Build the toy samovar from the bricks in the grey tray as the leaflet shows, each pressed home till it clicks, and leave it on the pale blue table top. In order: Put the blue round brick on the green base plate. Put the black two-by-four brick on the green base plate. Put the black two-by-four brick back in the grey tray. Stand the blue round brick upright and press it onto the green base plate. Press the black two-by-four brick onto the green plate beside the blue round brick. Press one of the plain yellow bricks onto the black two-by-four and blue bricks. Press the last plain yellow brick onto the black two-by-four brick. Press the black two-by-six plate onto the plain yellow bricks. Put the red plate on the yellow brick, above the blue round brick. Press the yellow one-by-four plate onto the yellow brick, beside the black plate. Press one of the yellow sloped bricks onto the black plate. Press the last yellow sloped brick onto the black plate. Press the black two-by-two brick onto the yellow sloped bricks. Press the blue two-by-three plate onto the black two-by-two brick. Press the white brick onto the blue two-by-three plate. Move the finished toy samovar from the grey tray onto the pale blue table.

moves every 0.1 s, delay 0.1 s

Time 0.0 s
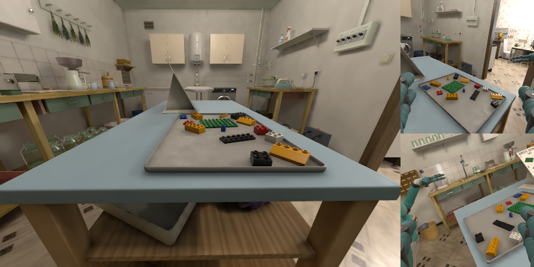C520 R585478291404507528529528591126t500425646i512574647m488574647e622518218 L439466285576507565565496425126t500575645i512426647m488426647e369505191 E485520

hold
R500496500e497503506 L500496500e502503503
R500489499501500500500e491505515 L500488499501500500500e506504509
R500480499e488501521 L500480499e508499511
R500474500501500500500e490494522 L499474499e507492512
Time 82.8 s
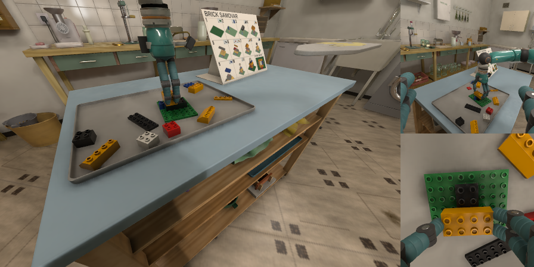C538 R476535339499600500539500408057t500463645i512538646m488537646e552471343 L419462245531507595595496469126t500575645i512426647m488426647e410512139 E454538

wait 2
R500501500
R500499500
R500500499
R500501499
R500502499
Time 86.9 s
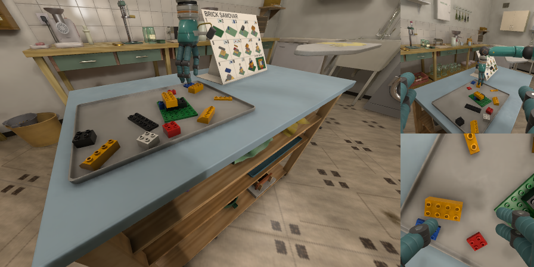C538 R491531373500600499461499408073t500454645i512544646m488544646e560466342 L419462245531507595595496469126t500575645i512426647m488426647e410512139 E454538

R509510520501513500500
R504507509501506499500
hold
hold
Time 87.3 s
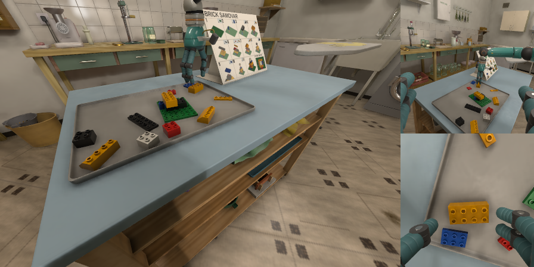C538 R494535381500600500446500416073t500454645i512544646m488544646e559468342 L419462245531507595595496469126t500575645i512426647m488426647e410512139 E454538

R500500499500500500500
R500501499
R498510499
R497519499499499501500
R498520499
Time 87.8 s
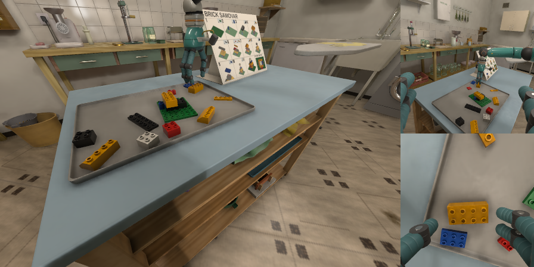C538 R494536381500600500446500416073t500454645i512544646m488544646e559469342 L419462245531507595595496469126t500575645i512426647m488426647e410512139 E454538

R499516500
R500509500
R500503500
R500500500
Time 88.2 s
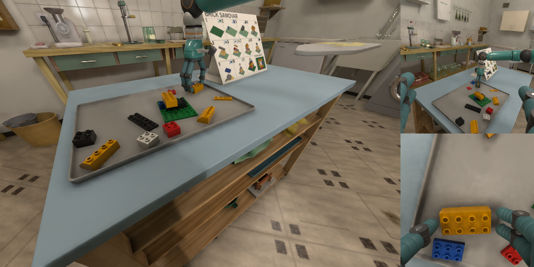C538 R493543380499600499446499416073t500454645i512544646m488544646e557472342 L419462245531507595595496469126t500575645i512426647m488426647e410512139 E454538

hold
Rt500505500i500495500m500496500
Rt500506500m500495500
Ri500495500m500495500
Rt500505500i500495500m500495500
Rt500505500i500495500m500495500
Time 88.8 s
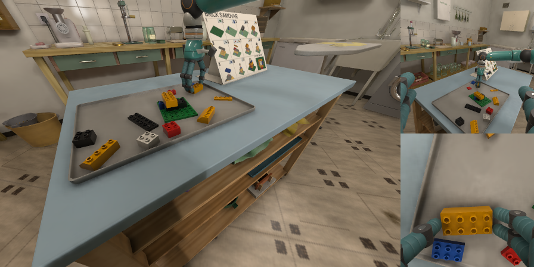C538 R493543380499600499446499416063t500459645i512540646m488540646e558472342 L419462245531507595595496469126t500575645i512426647m488426647e410512139 E454538

Rt500505500i500495500m500495500
Rt500504500i500497500m500497500
Rt500513498i500491499m500491499
Rt500522495i500484497m500484497
Rt500524494i500482497m500482497
R500499499t500524494i500480496m500480496
R499494495500497500500
R497489490500493500500
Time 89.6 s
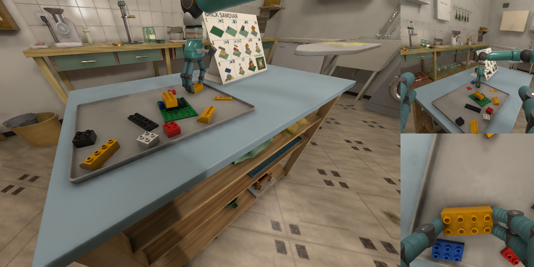C538 R493543380499600499447499415058t500463645i512537646m488537646e558472342 L419462245531507595595496469126t500575645i512426647m488426647e410512139 E454538

R494486479500485500500
R491487468500477500500
R490487463500472500500
R489486461500471499500
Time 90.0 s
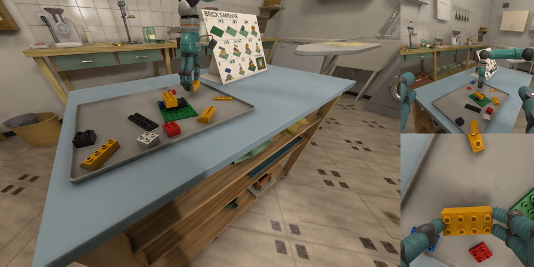C538 R491537370499600500471499404058t500463645i512537646m488537646e560469342 L419462245531507595595496469126t500575645i512426647m488426647e410512139 E454538

R489486460500471499500
R489486460499471500500
R490487461499472500500
R490489465499474500500e494494501
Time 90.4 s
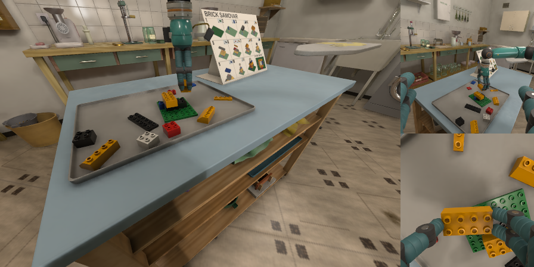C538 R486531352500600500514500401058t500463645i512537646m488537646e561466342 L419462245531507595595496469126t500575645i512426647m488426647e410512139 E454538

R492495473499480499500
R495501483500487500500
R498503492500494500500
hold
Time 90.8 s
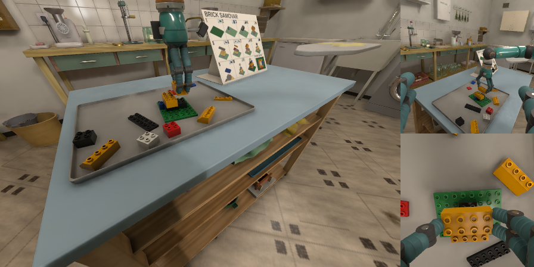C538 R483529342500600501540501408058t500463645i512537646m488537646e559465342 L419462245531507595595496469126t500575645i512426647m488426647e410512139 E454538

hold
hold
R500506501499500500500
R500512502498500500500
R500515501
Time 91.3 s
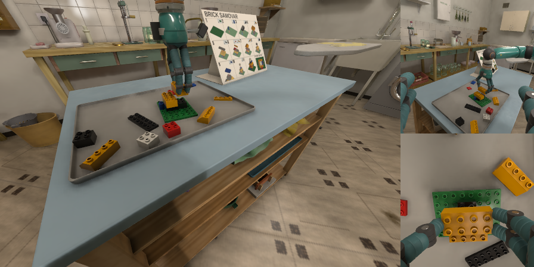C538 R483530342500600500540500408058t500463645i512537646m488537646e559466342 L419462245531507595595496469126t500575645i512426647m488426647e410512139 E454538

R499513500
R499509499
R500506500
hold
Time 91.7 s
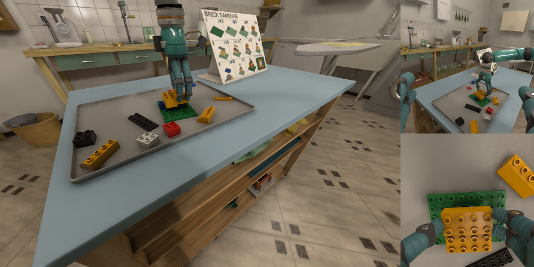C538 R483535342500600499540499408058t500463645i512537646m488537646e558468342 L419462245531507595595496469126t500575645i512426647m488426647e410512139 E454538

hold
hold
R500506500
R500511500
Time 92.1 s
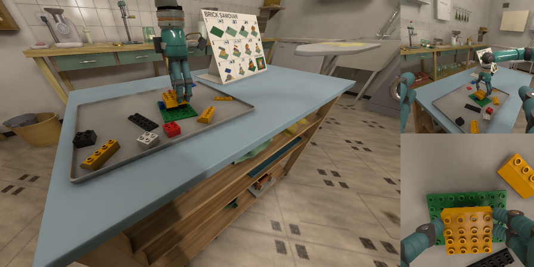C538 R483536342500600499540499408058t500463645i512537646m488537646e558469342 L419462245531507595595496469126t500575645i512426647m488426647e410512139 E454538

R501514500
R501515500
R501516500
R501515500
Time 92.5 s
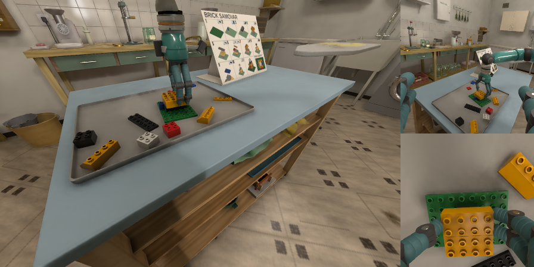C538 R483537343499600499540500408057t500463645i512538646m488538646e558470343 L419462245531507595595496469126t500575645i512426647m488426647e410512139 E454538

R501511500
R501507500
R501504500
R500501500
R500501500
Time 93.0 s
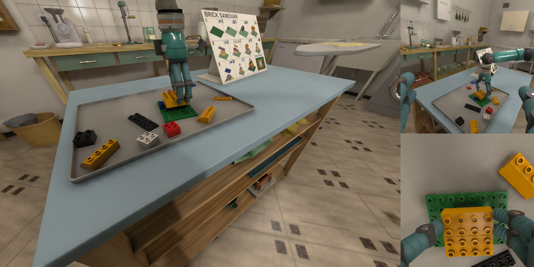C538 R483537342500600499540499408057t500463644i512538646m488538646e558469342 L419462245531507595595496469126t500575645i512426647m488426647e410512139 E454538

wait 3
R500501500t500518496i500485498m500485498
Rt500506500i500495500m500495500
R500500500t500499500i500501500m500501500
Rt500498500i500502500m500502500
R500499500t500497500i500503500m500503500
R500496500t500496500i500504500m500504500
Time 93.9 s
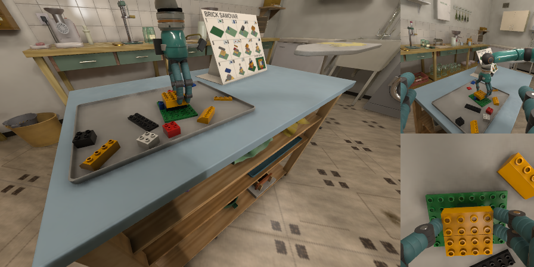C538 R483536342500600499540499408062t500461645i512540646m488540646e558469342 L419462245531507595595496469126t500575645i512426647m488426647e410512139 E454538

R499490499500499500500t500487500i500510500m500510500
R496485496500498500500t500490500
R486487487500492500500
R475493478500485500500
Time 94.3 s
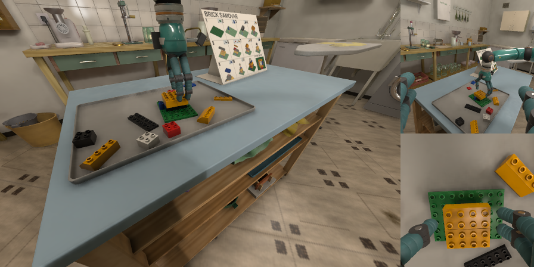C538 R482533342500600499541499409079t500451645i512547646m488547646e558468342 L419462245531507595595496469126t500575645i512426647m488426647e410512139 E454538

R468499472500481500500
R466504470500480500500t500500501
R467506471501481500500i500500501
R470506474501482500500e465506496
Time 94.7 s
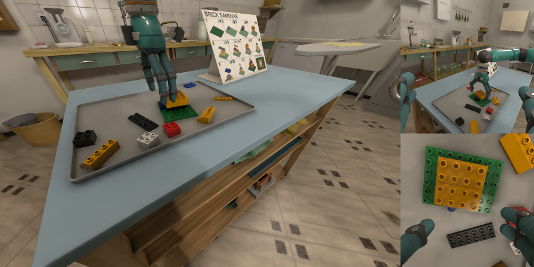C538 R470531331500600499563499422083t500449645i512550646m488550646e545471343 L419462245531507595595496469126t500575645i512426647m488426647e410512139 E454538

R478508480500487500500
R487509488500492500500
R495506495m500500501
hold
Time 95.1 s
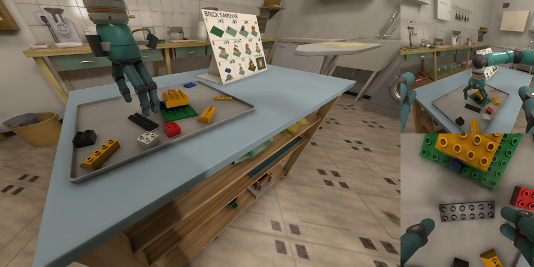C538 R460534322500600500577500436083t500449646i512550647m488550646e534474341 L419462245531507595595496469126t500575645i512426647m488426647e410512139 E454538

R500501500
hold
R500502500
R501509500500499501500
R502517499
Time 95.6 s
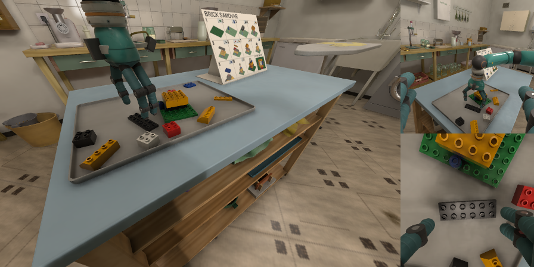C538 R460535322500600500578500437083t500449646i512550647m488550647e533474341 L419462245531507595595496469126t500575645i512426647m488426647e410512139 E454538

R502518499
R501515500499500500500
R500508500
R500503500
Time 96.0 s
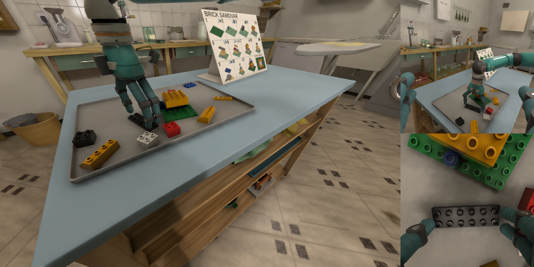C538 R460542321499600500578500438083t500449646i512550647m488550647e534478341 L419462245531507595595496469126t500575645i512426647m488426647e410512139 E454538

hold
hold
Rt500505500i500496500m500496500
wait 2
Ri500496500m500496500
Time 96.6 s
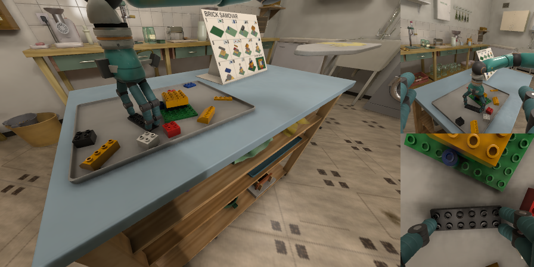C538 R460542321499600499578500438077t500453646i512547647m488547647e534478341 L419462245531507595595496469126t500575645i512426647m488426647e410512139 E454538

Ri500501500m500496500
Rt500497500i500501500m500496500
Rt500504500i500496500
hold
R500496500t500506500i500495500m500496500
R500489500t500505500i500495500
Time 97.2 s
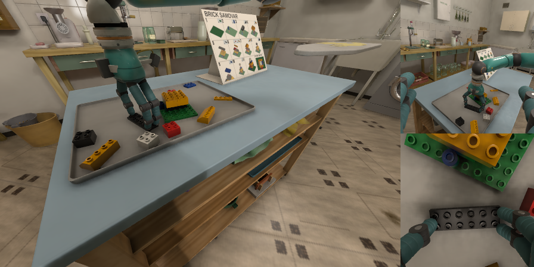C538 R460542321499600499578500438075t500453646i512545647m488545647e534478341 L419462245531507595595496469126t500575645i512426647m488426647e410512139 E454538

R504479504500503500500t500505500i500495500m500495500
R510471510500507500500t500506499i500494499m500494499
R516472516500512500500t500502500i500497500m500497500
R513484513500510500500t500505500i500495500m500495500
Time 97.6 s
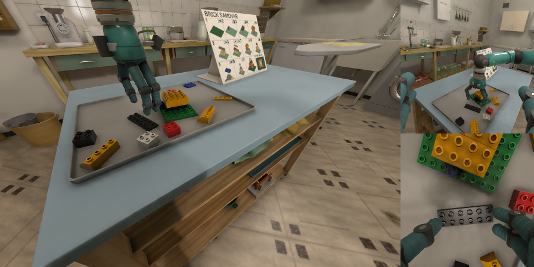C538 R463533324499600500574501432062t500460645i512539646m488539646e537474342 L419462245531507595595496469126t500575645i512426647m488426647e410512139 E454538

Rt500505500i500495500m500495500
Ri500495500m500495500
R500500500t500505500i500495500m500495500
Rt500505500i500495500m500495500
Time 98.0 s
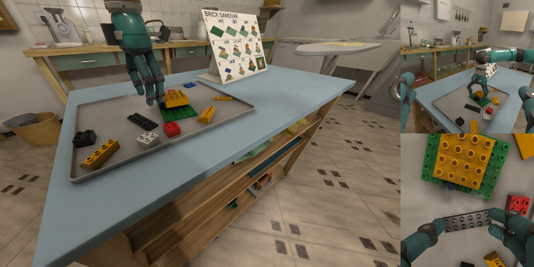C538 R466530327499600500569500428052t500465645i512534647m488534647e541471343 L419462245531507595595496469126t500575645i512426647m488426647e410512139 E454538

Rt500505500i500495500m500495500
Rt500505500i500495500m500495500
Rt500505500i500495500m500495500
Rt500505500i500495500m500495500
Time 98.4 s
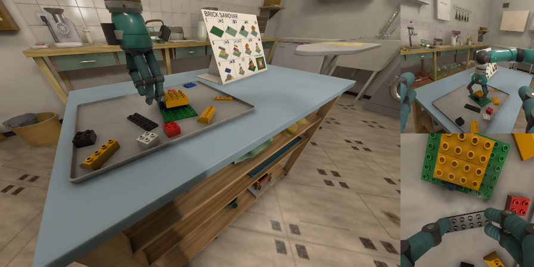C538 R466530327499600500569500428041t500471645i512529647m488529647e541471343 L419462245531507595595496469126t500575645i512426647m488426647e410512139 E454538

Rt500505500i500495500m500495500
R499500499t500494500i500505500m500506500
R496498497500498500500t500484500i500515500m500515500
R492498494500495500500t500476500i500524500m500524500
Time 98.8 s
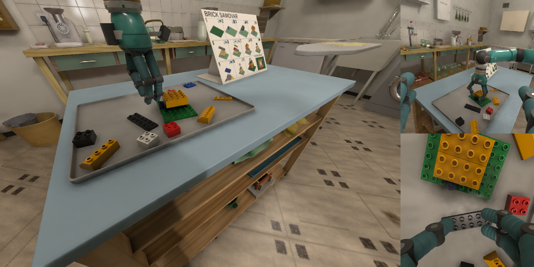C538 R466530326499600500569500428038t500472646i512527647m488527647e540471342 L419462245531507595595496469126t500575645i512426647m488426647e410512139 E454538

R489504490500493499500t500480500i500520500m500520500
R488510489500492499500
R489513492500493500500
R493511495501495500500
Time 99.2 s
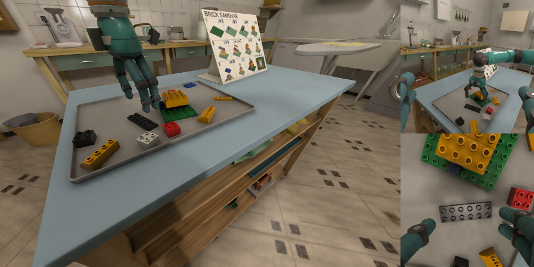C538 R461532322500600499576500436081t500450646i512548647m488549647e535473342 L419462245531507595595496469126t500575645i512426647m488426647e410512139 E454538

R497507497
hold
hold
R501501501
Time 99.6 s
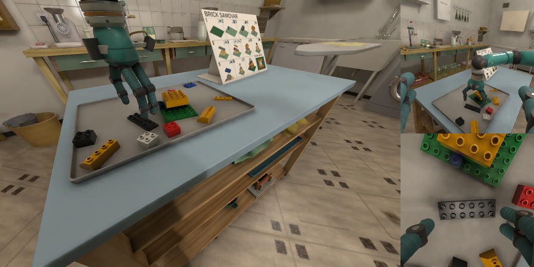C538 R460535321500600500578500438083t500449646i512549647m488550647e533475341 L419462245531507595595496469126t500575645i512426647m488426647e410512139 E454538

R501509501499500501500
R502517500
R502518500
R501514500500499501500
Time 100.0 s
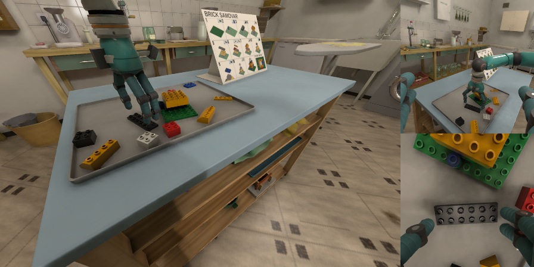C538 R460540321499600499578500438083t500449646i512549647m488550647e534477341 L419462245531507595595496469126t500575645i512426647m488426647e410512139 E454538

R500508500
R500503500
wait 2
Rt500505500i500496500m500496500
Rt500506500
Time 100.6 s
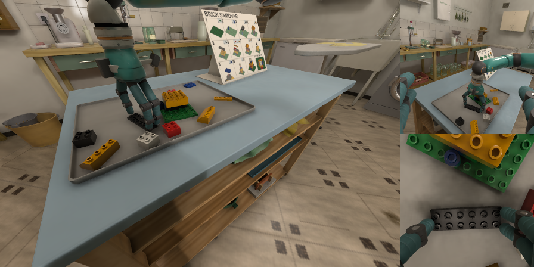C538 R460542322498600499579501439083t500449646i512549647m488550647e534478341 L419462245531507595595496469126t500575645i512426647m488426647e410512139 E454538

Ri500495500m500495500
Ri500495500m500495500
hold
Ri500500499m500495500
Rt500503500i500501500m500501500
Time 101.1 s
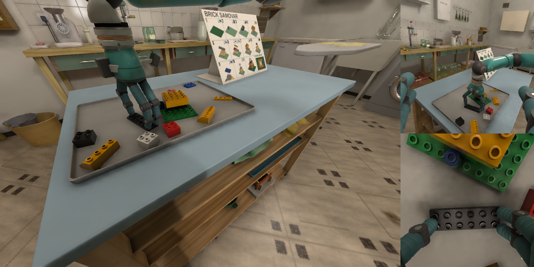C538 R460542321498600499579501438074t500453646i512544647m488545647e534478341 L419462245531507595595496469126t500575645i512426647m488426647e410512139 E454538

hold
Rt500504500
Rt500505500
hold
Rt500505500
Rt500505500
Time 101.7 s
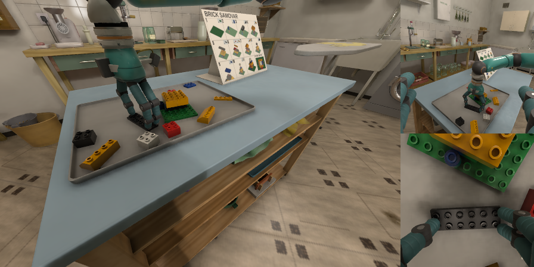C538 R460542322498600499579501438072t500457646i512546647m488546647e534478341 L419462245531507595595496469126t500575645i512426647m488426647e410512139 E454538

hold
Rt500505500
Ri500497500m500497500
R500499500t500505499i500495500m500495500
R500493500500501500500t500506499
R501484501500502500500t500506499i500494500m500495500
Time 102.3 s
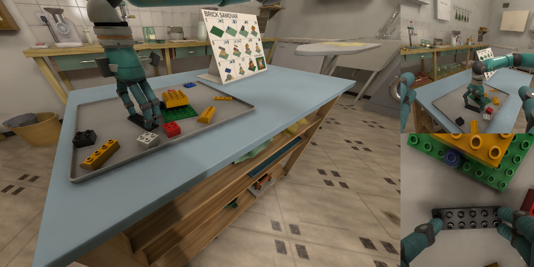C538 R460542321499600499579501438067t500461646i512545647m488545647e534478341 L419462245531507595595496469126t500575645i512426647m488426647e410512139 E454538

R507475507500505500500t500508499i500493500m500493500
R514470513500510500500t500509499i500492500
R522474521500517499500t500510498m500492499
R528482527500521499500t500511498i500491499m500491499
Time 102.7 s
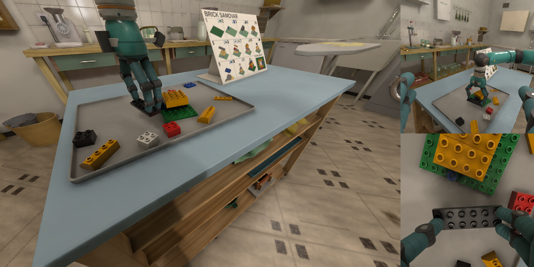C538 R464531326498600500571501430066t500461646i512544647m488544647e538473342 L419462245531507595595496469126t500575645i512426647m488426647e410512139 E454538

R531489529500523499500t500512498
R529493528500522499500t500513498i500490499m500490499
R522499521500516499500
R514504514500510500500t500515497i500488499m500488499
